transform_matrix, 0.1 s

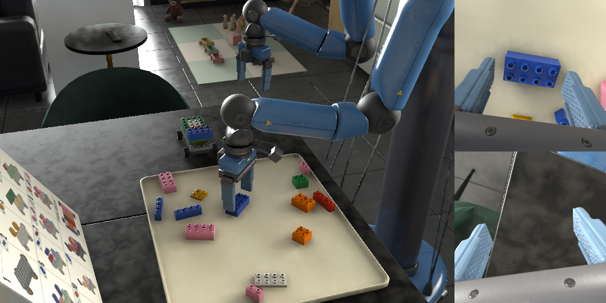R 283 -328 839, 1 -1 -100, -50 87 -1, 94. L 475 175 791, 0 0 -100, 69 72 0, 78. Base. Camera 747 1131 1542, -21 -82 -53, -97 26 -1
right matrix: -0.869 -0.495 0.011 0.283 -0.495 0.869 -0.006 -0.328 -0.007 -0.010 -1.000 0.839; gripper: 0.094
left matrix: -0.723 0.691 0.000 0.475 0.691 0.723 -0.001 0.175 -0.001 -0.001 -1.000 0.791; gripper: 0.078
base: 0.000 0.000 0.000

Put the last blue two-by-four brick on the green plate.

right matrix: -0.869 -0.495 0.011 0.283 -0.495 0.869 -0.006 -0.328 -0.007 -0.011 -1.000 0.839
left matrix: -0.723 0.691 0.001 0.475 0.691 0.723 0.003 0.174 0.002 0.003 -1.000 0.776
